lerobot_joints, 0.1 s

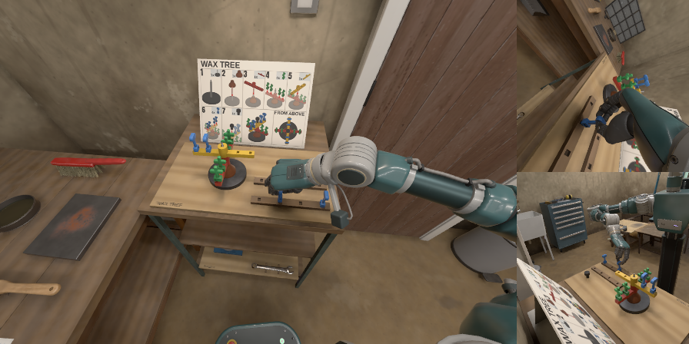R joints 67 68 -71 133 75 -50 -22, 438 -98 945, 38 -1 -92, 16 99 5, 5, tips 16 39 123, 23 59 124, 6 59 124, -10 40 60, -21 40 54. Torso joints 656. Camera 131 -10 1375, 66 -5 -75, -8 -100 0
{"j1.pos": 67.4, "j2.pos": 67.9, "j3.pos": -71.0, "j4.pos": 132.8, "j5.pos": 75.2, "j6.pos": -49.8, "j7.pos": -22.4, "grip.pos": 5, "thumb_x.pos": 15.5, "thumb_y.pos": 39.2, "thumb_z.pos": 122.6, "index_x.pos": 23.2, "index_y.pos": 59.4, "index_z.pos": 124.5, "middle_x.pos": 6.1, "middle_y.pos": 59.1, "middle_z.pos": 124.1, "ring_x.pos": -9.9, "ring_y.pos": 40.1, "ring_z.pos": 60.3, "little_x.pos": -21.2, "little_y.pos": 40.2, "little_z.pos": 54.2, "t1.pos": 655.9}

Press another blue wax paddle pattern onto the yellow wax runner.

{"j1.pos": 72.7, "j2.pos": 66.0, "j3.pos": -71.4, "j4.pos": 131.4, "j5.pos": 78.8, "j6.pos": -52.4, "j7.pos": -21.8, "grip.pos": 0, "thumb_x.pos": 16.7, "thumb_y.pos": 54.0, "thumb_z.pos": 116.7, "index_x.pos": 21.6, "index_y.pos": 50.6, "index_z.pos": 121.6, "middle_x.pos": 5.4, "middle_y.pos": 51.3, "middle_z.pos": 120.4, "ring_x.pos": -9.9, "ring_y.pos": 40.6, "ring_z.pos": 58.0, "little_x.pos": -21.1, "little_y.pos": 40.6, "little_z.pos": 52.2, "t1.pos": 655.4}
